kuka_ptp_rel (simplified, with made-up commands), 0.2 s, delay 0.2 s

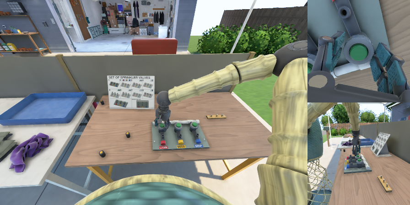R joints 118 32 54 126 -81 -61 -60, 565 -60 85, 0 0 -100, 59 81 0, 61. Torso joints 608. Base. Head 0 41. Camera 134 -1 665, 76 -1 -65, -1 -100 0

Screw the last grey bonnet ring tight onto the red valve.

PTP_REL {A1 -0.88, A2 0.42, A3 1.03, A4 -0.02, A5 -0.49, A6 -0.99, A7 -22.15}
